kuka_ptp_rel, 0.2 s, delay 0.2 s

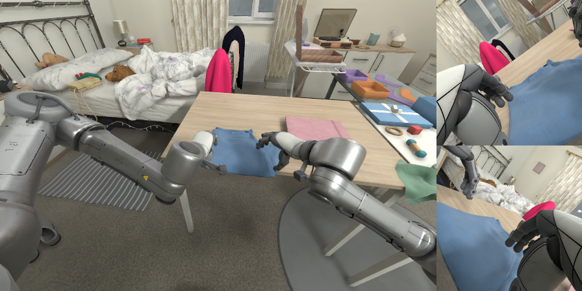R joints 35 45 -39 135 29 -65 39, 585 -85 839, 32 25 -92, 72 56 40, 75, tips 11 5 134, 25 96 136, 7 96 135, -12 97 131. L joints 78 57 -98 141 9 -90 114, 569 113 835, 40 -2 -92, -92 1 -40, 75, tips 11 -5 134, 25 -97 136, 6 -96 136, -12 -97 131. Torso joints 543. Base. Camera 139 14 1251, 75 13 -65, 16 -99 0

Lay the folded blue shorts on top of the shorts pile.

R: PTP_REL {A1 -7.44, A2 -3.14, A3 -0.16, A4 0.44, A5 -11.71, A6 5.68, A7 -0.09}
R: GRIP(74.7)
L: PTP_REL {A1 -4.35, A2 -0.86, A3 -2.76, A4 -1.17, A5 -12.65, A6 -2.07, A7 0.72}
L: GRIP(75.5)
SET_torso({t1 -0.9})
